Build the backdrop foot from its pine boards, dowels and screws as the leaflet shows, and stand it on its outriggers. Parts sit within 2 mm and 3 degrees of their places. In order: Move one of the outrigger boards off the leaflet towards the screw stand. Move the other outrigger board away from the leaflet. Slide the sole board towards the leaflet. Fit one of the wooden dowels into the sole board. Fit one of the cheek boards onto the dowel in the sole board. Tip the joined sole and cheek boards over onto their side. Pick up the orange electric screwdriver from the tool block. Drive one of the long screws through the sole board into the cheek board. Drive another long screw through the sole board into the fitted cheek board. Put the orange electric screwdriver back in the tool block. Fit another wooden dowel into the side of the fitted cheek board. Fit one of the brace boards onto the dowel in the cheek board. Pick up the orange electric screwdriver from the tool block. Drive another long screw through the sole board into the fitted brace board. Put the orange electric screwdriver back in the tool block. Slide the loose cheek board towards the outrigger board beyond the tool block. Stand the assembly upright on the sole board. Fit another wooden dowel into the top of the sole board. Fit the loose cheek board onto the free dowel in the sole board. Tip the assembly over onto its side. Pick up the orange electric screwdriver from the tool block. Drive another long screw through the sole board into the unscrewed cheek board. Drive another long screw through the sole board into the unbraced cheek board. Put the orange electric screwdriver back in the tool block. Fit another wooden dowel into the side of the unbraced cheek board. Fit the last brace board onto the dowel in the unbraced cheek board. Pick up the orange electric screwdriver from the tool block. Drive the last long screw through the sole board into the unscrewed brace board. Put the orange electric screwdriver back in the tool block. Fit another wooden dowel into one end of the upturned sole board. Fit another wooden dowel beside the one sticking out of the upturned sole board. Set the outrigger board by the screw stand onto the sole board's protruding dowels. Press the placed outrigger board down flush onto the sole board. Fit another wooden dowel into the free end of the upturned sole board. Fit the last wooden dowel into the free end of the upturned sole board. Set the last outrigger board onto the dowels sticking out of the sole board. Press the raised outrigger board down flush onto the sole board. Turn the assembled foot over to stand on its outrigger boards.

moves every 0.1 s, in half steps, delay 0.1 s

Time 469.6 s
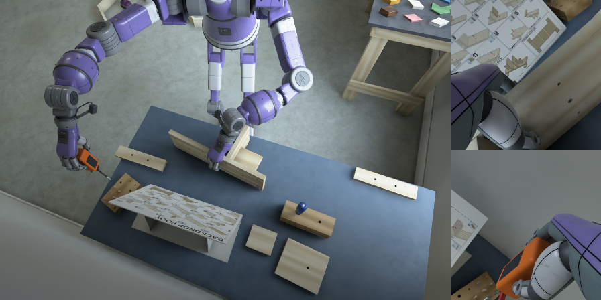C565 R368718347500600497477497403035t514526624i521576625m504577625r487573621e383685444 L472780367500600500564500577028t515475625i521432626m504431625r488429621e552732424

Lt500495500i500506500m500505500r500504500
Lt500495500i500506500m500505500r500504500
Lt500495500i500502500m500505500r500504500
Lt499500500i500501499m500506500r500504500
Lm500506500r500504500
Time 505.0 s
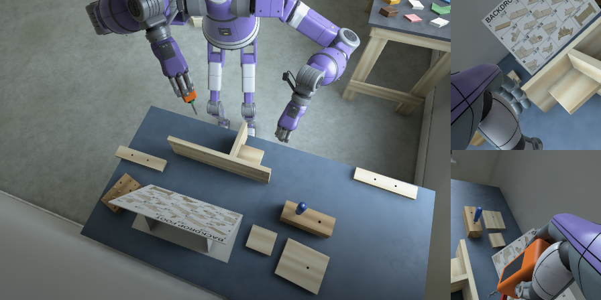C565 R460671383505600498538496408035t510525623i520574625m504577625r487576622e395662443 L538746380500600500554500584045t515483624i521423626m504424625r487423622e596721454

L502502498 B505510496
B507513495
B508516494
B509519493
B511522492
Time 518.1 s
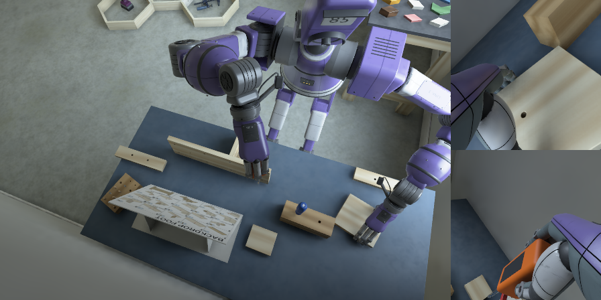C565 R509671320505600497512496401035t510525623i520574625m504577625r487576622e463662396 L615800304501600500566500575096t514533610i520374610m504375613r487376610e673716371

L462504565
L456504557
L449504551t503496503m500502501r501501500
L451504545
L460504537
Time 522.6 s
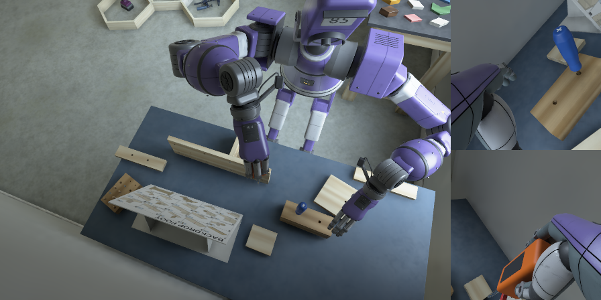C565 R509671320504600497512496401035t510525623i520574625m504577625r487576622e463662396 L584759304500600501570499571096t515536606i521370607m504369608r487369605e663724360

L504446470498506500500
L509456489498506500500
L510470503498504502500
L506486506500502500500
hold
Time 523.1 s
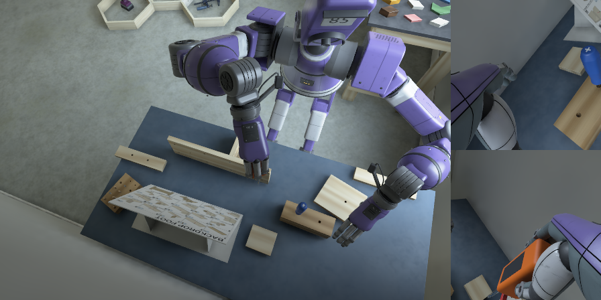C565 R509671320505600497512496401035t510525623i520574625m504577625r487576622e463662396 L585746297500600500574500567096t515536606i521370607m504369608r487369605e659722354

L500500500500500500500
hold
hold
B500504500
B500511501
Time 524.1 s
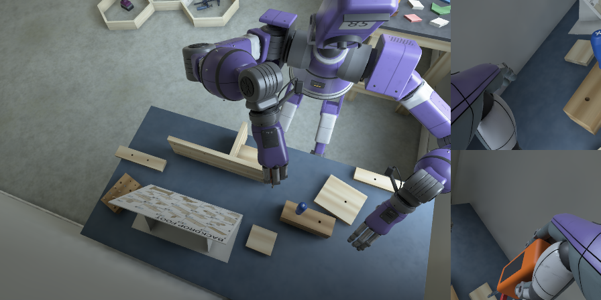C565 R521671316505600497513496401035t510525623i520574625m504577625r487576622e472662392 L596746293500600500574500568096t515536606i521370607m504369608r487369605e669722351

B499532502
B499528501
B499524501
B499518501
B499511501
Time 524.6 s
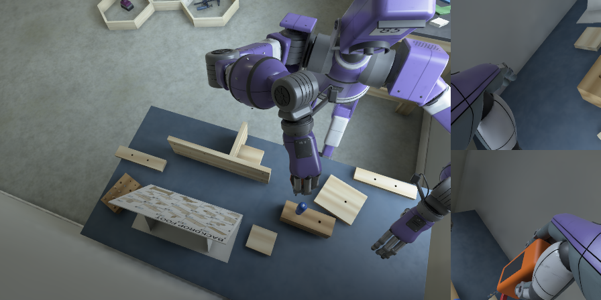C565 R537671310504600497513497401035t510525623i520574625m504577625r487576622e490662385 L613746287500600500573500568096t515536606i521370607m504369608r487369605e687722345

hold
hold
hold
hold
hold
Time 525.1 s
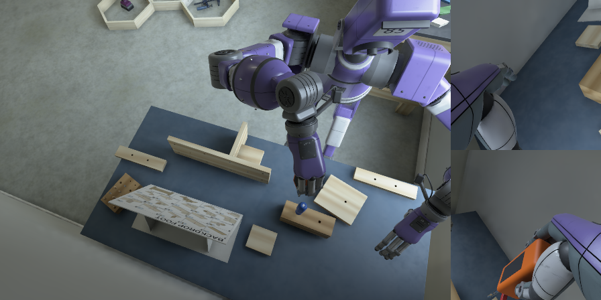C565 R538671310505600497513496401035t510525623i520574625m504577625r487576622e491662385 L614746287500600500573500568096t515536606i521370607m504369608r487369605e688722345

hold
hold
R500500498
R501506490500504500500
R501516476500508500500
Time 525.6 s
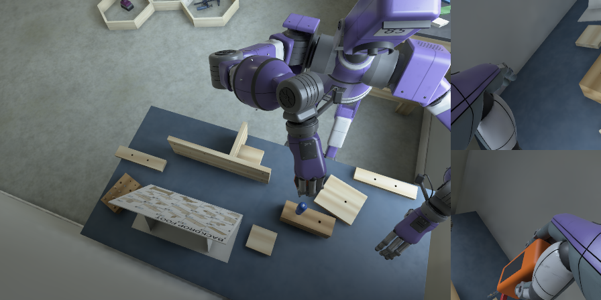C565 R538672308505600497512496401035t510525623i520574625m504577625r487576622e491662384 L614746287500600500573500568096t515536606i521370607m504369608r487369605e688722345

R502530456500512500500
R503544438500518502500
R504554432500520502500
R509558437498522502500
R517566451498524502500
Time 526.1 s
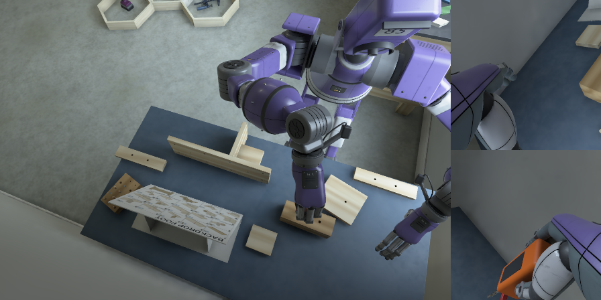C565 R539685293503600497495497400035t510525623i520574625m504577625r487576622e498666375 L614746287500600500573500568096t515536606i521370607m504369608r487369605e688722345

R528572468500524502500e523518475
R539576482500524502500e523516477
R545582490498524502500e523518477
R544580496498524502500
R544578500500524500500
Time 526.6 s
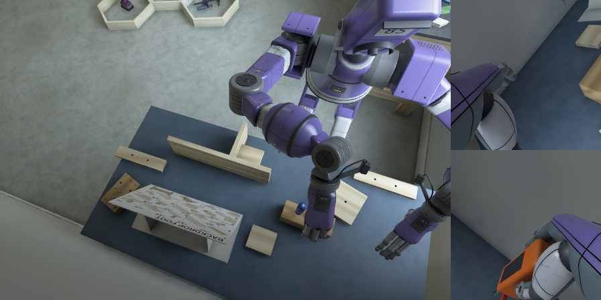C565 R549707287501600496473496404035t510525623i520574625m504577625r487576622e504672368 L614746287500600500573500568096t515536606i521370607m504369608r487369605e688722345

R549572513500522500500
R552566529500520502500
R553558547500518502500e523510485
R551550555500516502500e521506487
R547548554500516500500e521512487
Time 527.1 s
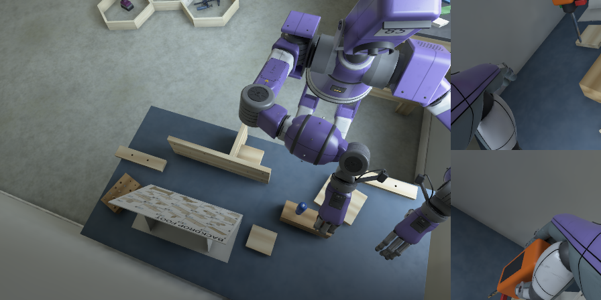C565 R562723295499600496457496410035t510525623i520574625m504577625r487576622e510676363 L614746287500600500573500568096t515536606i521370607m504369608r487369605e688722345

R538548544500514500500e523520485
R526546529502508500500e519520487
R515542515e512518491
R504532506e504514496
R500520500
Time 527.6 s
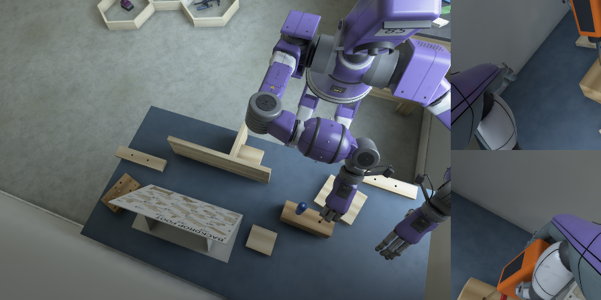C565 R569737303499600496450496414035t510525623i520574625m504577625r487576622e515682360 L614746287500600500573500568096t515536606i521370607m504369608r487369605e688722345

hold
R500500500
hold
hold
R498500500
R498502500
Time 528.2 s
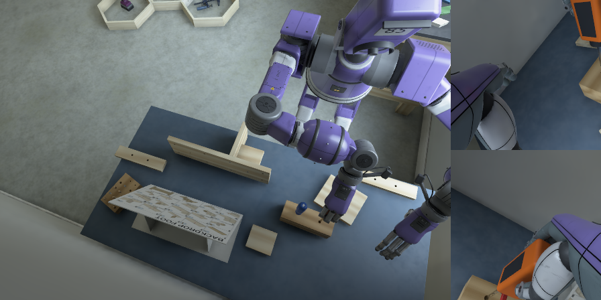C565 R569738303499600497450496414035t510525623i520574625m504577625r487576622e515683360 L614746287500600500573500568096t515536606i521370607m504369608r487369605e688722345

R498508502
R498512502
R498514500500498500500
R500514500
R500512500
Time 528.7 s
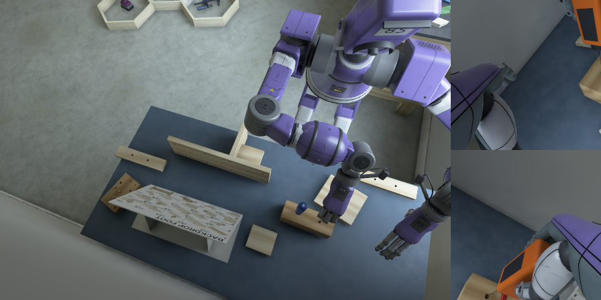C565 R569742303499600497451496413035t510525623i520574625m504577625r487576622e514685360 L614746287500600500573500568096t515536606i521370607m504369608r487369605e688722345

R500506500
R500502500
hold
hold
hold
R500502500
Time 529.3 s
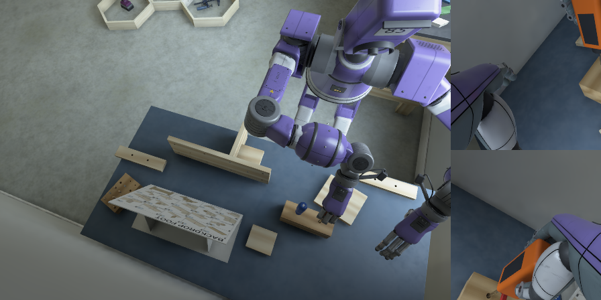C565 R569743303499600497451496413035t510525623i520574625m504577625r487576622e514686360 L614746287500600500573500568096t515536606i521370607m504369608r487369605e688722345

R500510500
R500522500
R500532500
R500538502
R500536502e502514498
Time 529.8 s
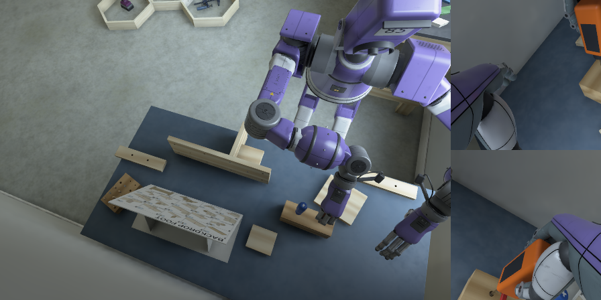C565 R569751303499600497450496413035t510525623i520574625m504577625r487576622e514690359 L614746287500600500573500568096t515536606i521370607m504369608r487369605e688722345

R500528500
R500522500
R502514500
R500508502
hold
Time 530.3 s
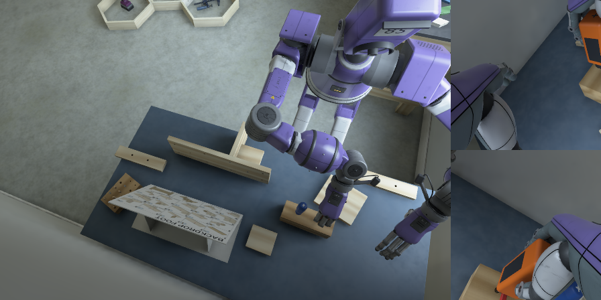C565 R569756303499600496450496413035t510525623i520574625m504577625r487576622e515692359 L614746287500600500573500568096t515536606i521370607m504369608r487369605e688722345

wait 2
R500502502t505527491i500484497m500490498r500498500
Rt500499500i500499500m500499500r500499500
Ri500501500m500501500r500501500
Rt499499500i500501500m500501500r500502500
Rt500499500i500501500m500502500r500503500
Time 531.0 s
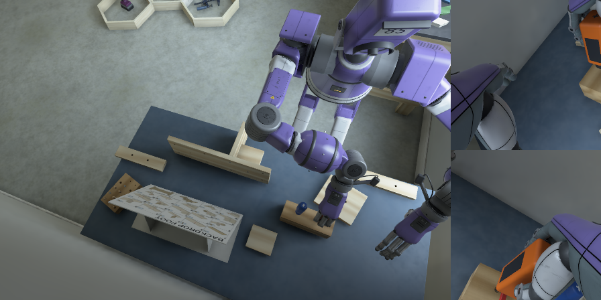C565 R569756303499600496451496413039t511523624i521576625m504578626r487576622e515693359 L614746287500600500573500568096t515536606i521370607m504369608r487369605e688722345

Rt500498500i500502500m500502500r500504500
Rt502490500i500508500m500508500r500508499
Rt503484500i500515499m500515499r500512499
Rt503484501i500515500r501512499
R500500498i500507500m500507500r501506500
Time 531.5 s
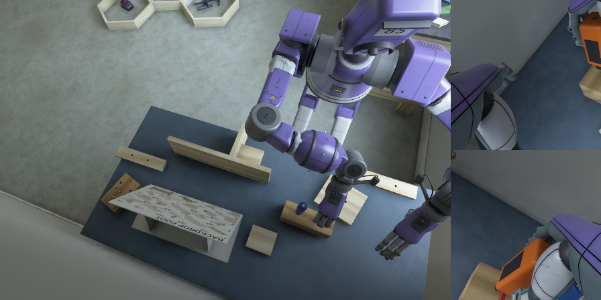C565 R569756303499600497451496413064t513511624i521589625m504591625r487588622e515693359 L614746287500600500573500568096t515536606i521370607m504369608r487369605e688722345

Rt502496500i500500501m500499500r500501500
Ri500496500m500496500r500498500
Rt501500500i500496500m500495500
hold
hold
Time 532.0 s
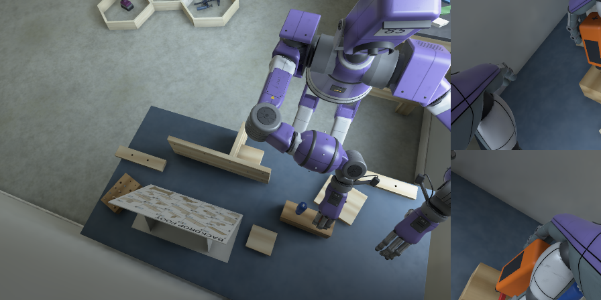C565 R569757303499600497451496413071t515504624i521590625m504591625r487590622e515693359 L614746287500600500573500568096t515536606i521370607m504369608r487369605e688722345

hold
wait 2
R500492500
R500478502
R500460502
R502442502
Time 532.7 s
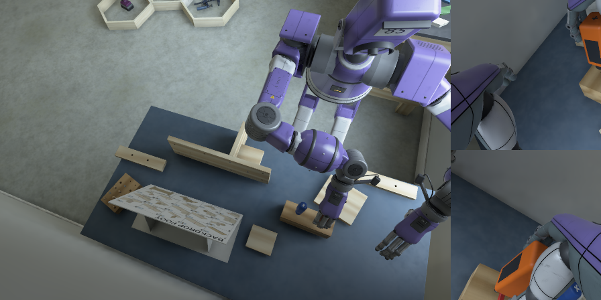C565 R569754303499600497451496413070t515504624i521589625m504589625r488590622e514692359 L614746287500600500573500568096t515536606i521370607m504369608r487369605e688722345

R502432502e500458504
R500428502e498456506
R500440502e500462506
R500458502e500476504
R500476500
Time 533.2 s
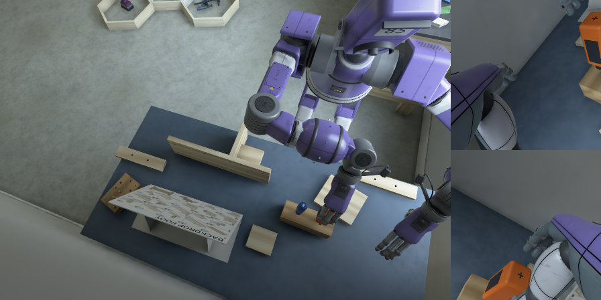C565 R569736304499600496450496413070t515504624i521589625m504589625r488590622e514681361 L614746287500600500573500568096t515536606i521370607m504369608r487369605e688722345

R500492500
hold
hold
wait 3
R500502498
hold
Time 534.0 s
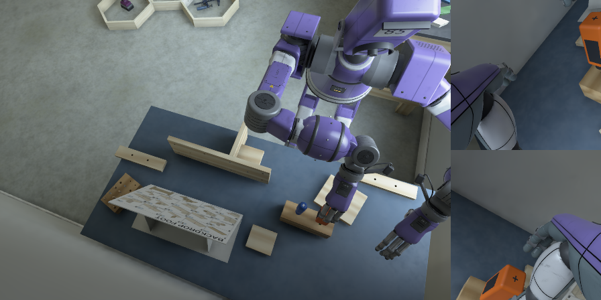C565 R569734304499600497451496413070t515504624i521589625m504589625r488590622e514680361 L614746287500600500573500568096t515536606i521370607m504369608r487369605e688722345

hold
hold
L500488500
L498472498
L496452498
L496436498
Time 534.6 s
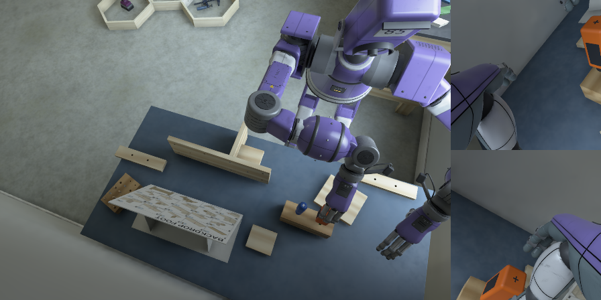C565 R569734304499600497451496413070t515504624i521589625m504589625r488590622e514681360 L614742287500600500573500568096t515536606i521370607m504369608r487369605e687721343

L494426496
L494428496
L496446498
L498466500
L500482500
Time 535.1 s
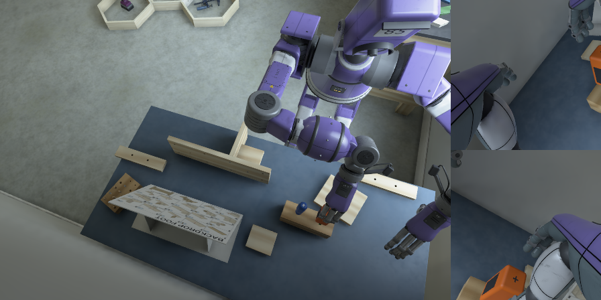C565 R569734304499600497451496413070t515504624i521589625m504589625r488590622e514681360 L612726286500600500573500568096t515536606i521370607m504369608r487369605e682717337

hold
hold
hold
R488490505
R473480512
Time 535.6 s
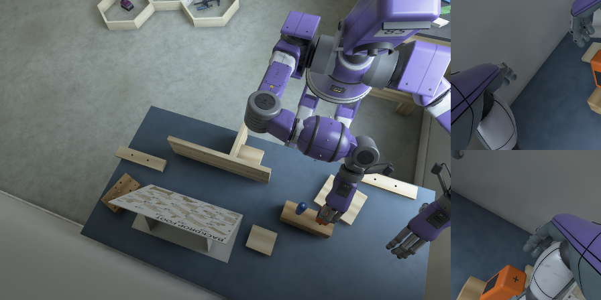C565 R568734304499600497450496413070t515504624i521589625m504589625r488590622e513680361 L612723286500600500573500568096t515536606i521370607m504369608r487369605e681717336

R451468521
R433458528
R426452530e435470550
R427454528
R443464523
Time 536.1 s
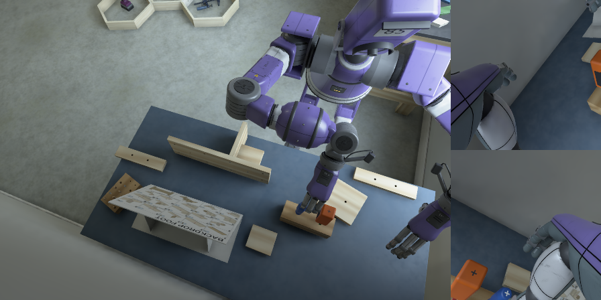C565 R553723310499600496451496413070t515504624i521589625m504589625r488590622e501676369 L612723286500600500573500568096t515536606i521370607m504369608r487369605e682716336

R463476516
R484488507
R496498500
hold
hold
hold
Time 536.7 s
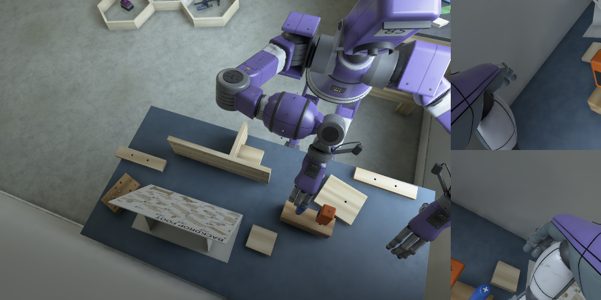C565 R546719313499600496451496413070t515504624i521589625m504589625r488590622e493674376 L612723286500600500573500568096t515536606i521370607m504369608r487369605e682716336

B498496500
B494489500
B490482500
B487476500
B485471500
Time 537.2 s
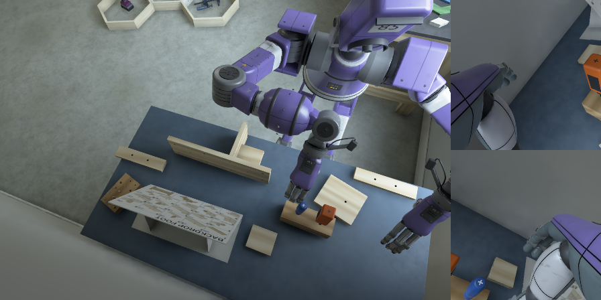C565 R542719318499600497451496413070t515504624i521589625m504589625r488590622e491674379 L609724291500600500573500568096t515536606i521370607m504369608r487369605e679716340

B483469500
B482467500
B483468501
B484471501
B486475500
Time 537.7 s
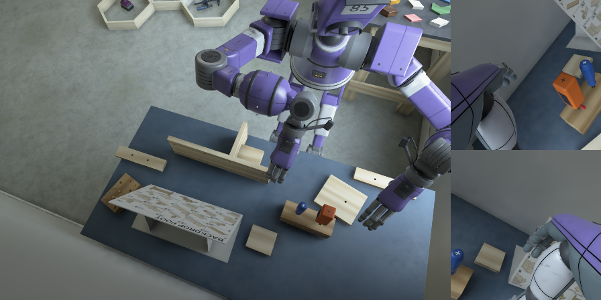C565 R528719335499600496451496413070t515504624i521589625m504589625r488590622e476674397 L595723308500600500573500568096t515536606i521370607m504369608r487369605e664716358

B489481500
B494488500
B498495500
hold
hold
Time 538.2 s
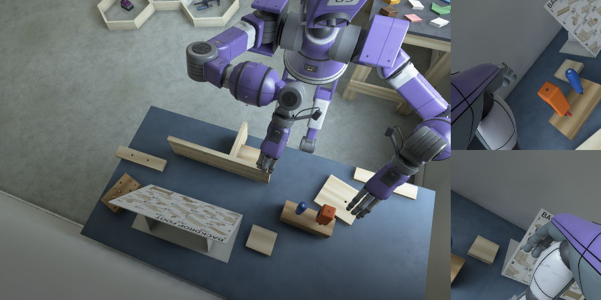C565 R524719340499600496451496413070t515504624i521589625m504589625r488590622e472674402 L591723312500600500573500568096t515536606i521370607m504369608r487369605e660716363

L500500500
hold
hold
hold
hold
E494505
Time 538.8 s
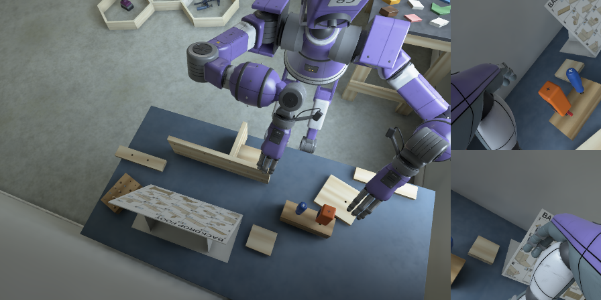C565 R524719340499600497451496413070t515504624i521589625m504589625r488590622e472674402 L591723312500600500573500568096t515536606i521370607m504369608r487369605e660716363

E472519
E440540
E407562
E384577
E376582
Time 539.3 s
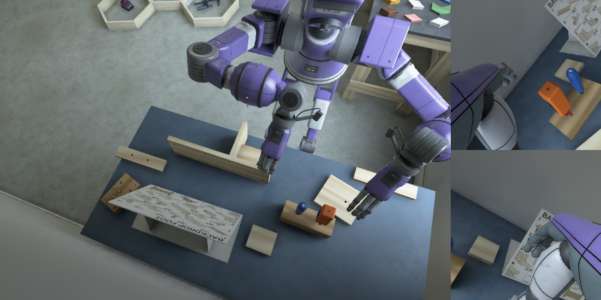C565 R524719340499600497451496413070t515504624i521589625m504589625r488590622e472674402 L591723312500600500573500568096t515536606i521370607m504369608r487369605e660716363

E385577
E409561
E445537
hold
hold
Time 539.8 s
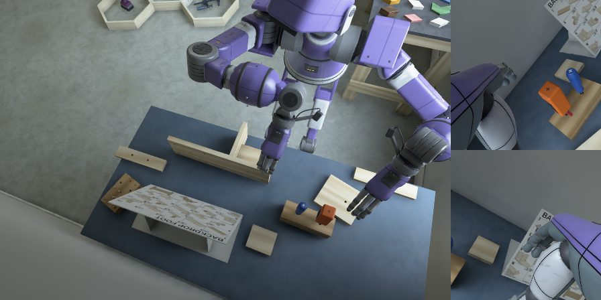C565 R524719340499600497451496413070t515504624i521589625m504589625r488590622e472674402 L591723312500600500573500568096t515536606i521370607m504369608r487369605e660716363

hold
hold
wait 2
R486496507
R468490512
R443482523
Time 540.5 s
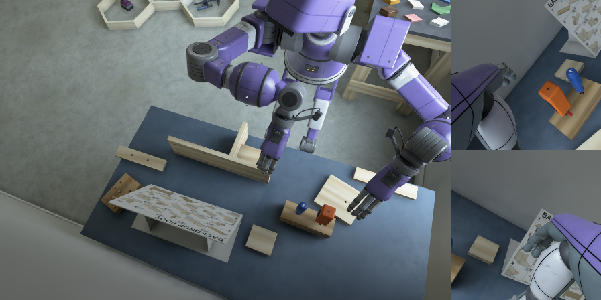C565 R523719340499600497451496413070t515504624i521589625m504589625r488590622e471674403 L591724312500600500573500568096t515536606i521370607m504369608r487369605e660716363

R423476531
R413472536e443498575
R410470536e448500579
R409470535e453502581
R410470536
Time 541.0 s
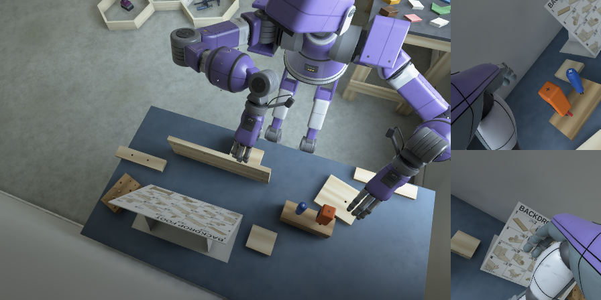C565 R500712350499600496451496413070t515504624i521589625m504589625r488590622e455674425 L591724312500600500573500568096t515536606i521370607m504369608r487369605e660716363

R410470536
R416474533
R437480524
R459486517
R483494507
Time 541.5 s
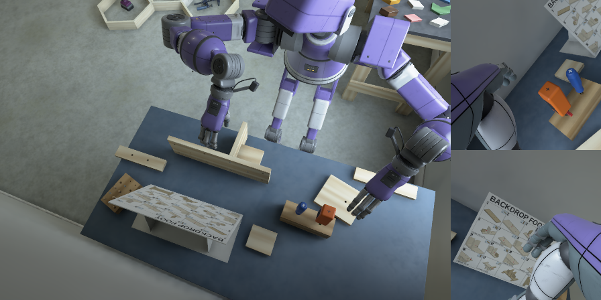C565 R479705358499600496451496413070t515504624i521589625m504589625r488590622e448677441 L591723312500600500573500568096t515536606i521370607m504369608r487369605e660716363

R494498500
hold
hold
hold
Lt500498503i500503504m500501502
Lt501492508i500510510m500507506r500504503
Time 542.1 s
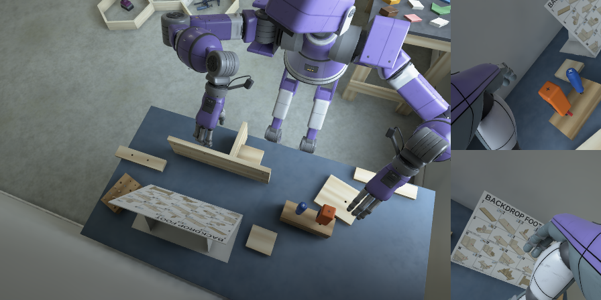C565 R478704359499600497451496413070t515504624i521589625m504589625r488590622e448677441 L591723312500600500573500568096t515536606i521370607m504369608r487369605e660716363

Lt501484513i500516513m500512510r500508508
Lt500479514i501517512m500519514r500517513
Lt500484509i500516508m500514510r500519513
Lm500512507
Lt500496501i500505502r500508504
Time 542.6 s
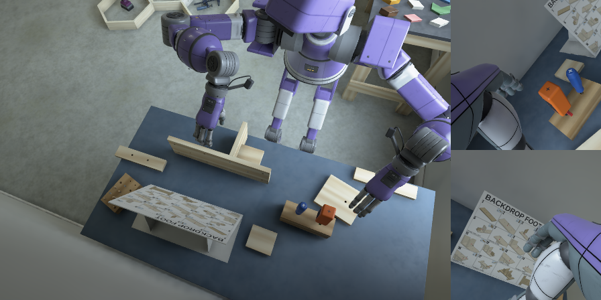C565 R478704359499600497451496413070t515504624i521589625m504589625r488590622e448677441 L591723312500600500573500568096t516514622i521392623m504388623r487388619e660716363

hold
L499500502t499496501i500508501m500504500r500505501
L486506507496502499500t500492501i500514501m500509500r500510501
L468512515491506498500t500487501i500515501m500512500r500513500
L444520525485510495500t500485500i500513500m500512500r500512500
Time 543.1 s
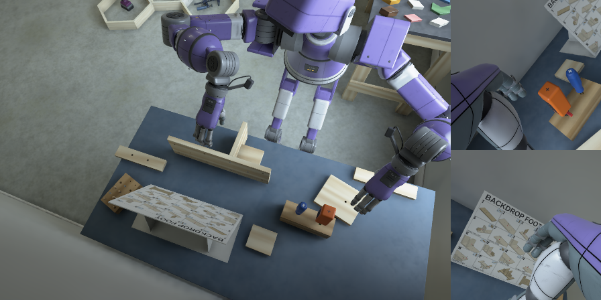C565 R478704359499600497451496413070t515504624i521589625m504589625r488590622e448677441 L589724313501600498574501567089t515506624i521405625m504399625r487400622e659718363

L425528535481512494500t500487500i500513500m500512500r500511500
L414532542478514494500t500487500i500512500m500512500r500512500
L410534543476514495500t500493500i500505500m500512500r500512500
L410532543476514495500t500495500i500504500m500511500r500510500
L411532545476516495500t500496500m500505500r500505500
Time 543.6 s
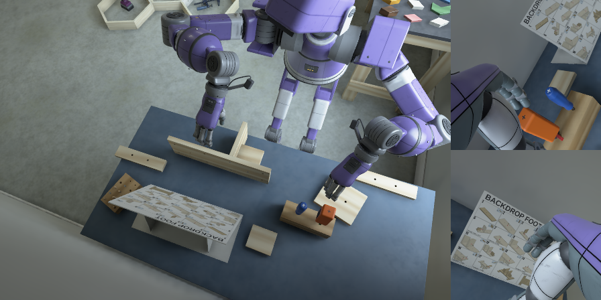C565 R478704359499600497451496413070t515504624i521589625m504589625r488590622e448677441 L567732323505597477582509557053t515488624i521421625m504418625r487419622e647726358

L411534545476516495500m500504500r500503500
L410536543476514495500t500501500i500500501m500501500
L411534542477514493500t500496500i500503500m500502500
L412532543477516493500t500498500i500501500
L411532545476516495500t500495500i500503499m500502500
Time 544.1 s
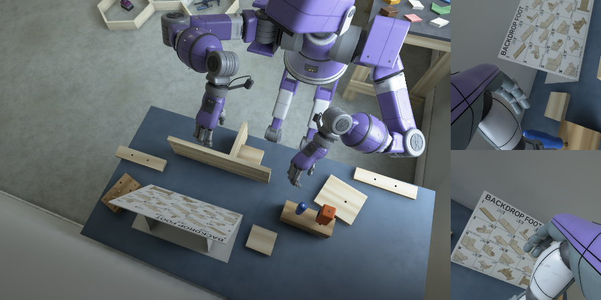C565 R478704359499600497451496413070t515504624i521589625m504589625r488590622e448677441 L542741335505589455590516541045t515484624i521424626m504424625r487423622e626735355

L417528547473516495500t500499500i500499500m500499500
L421520558467520492500m500499500e428514504
L427510566461524490500t500501500m500499500
L433502572457528489500
L436498577455530488500
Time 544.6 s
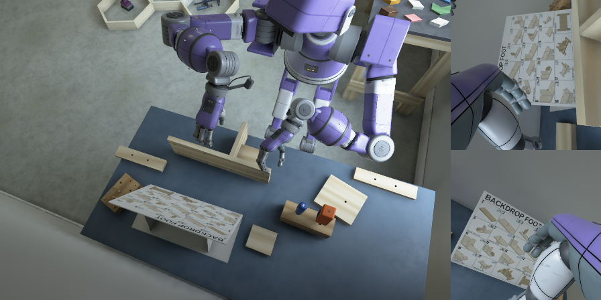C565 R478704359499600497451496413070t515504624i521589625m504589625r488590622e448677441 L522746347501573432596518521043t515482624i521424625m504423625r487423622e609739356

L438496581454530489500e427494508
L436496580454528489500e427488508
L438498578452528488500
L439498577452530488500
L444502574458528487500
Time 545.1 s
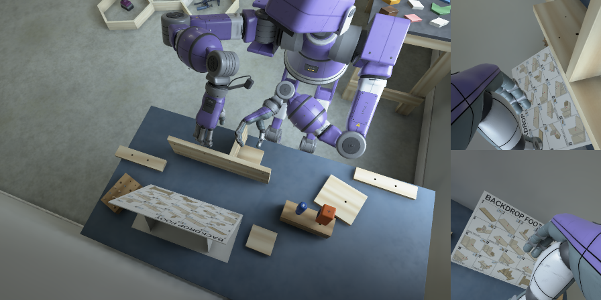C565 R478704359499600497451496413070t515504624i521589625m504589625r488590622e448677441 L504744369485537408599509488044t515482624i521424625m504423625r487423622e589738360

L453510573459526489500e449500525
L475530568470520492500e482540540
L499550565481514494500e514576554
L517566563490508496500e528576556
L527576560491506498500e528560550
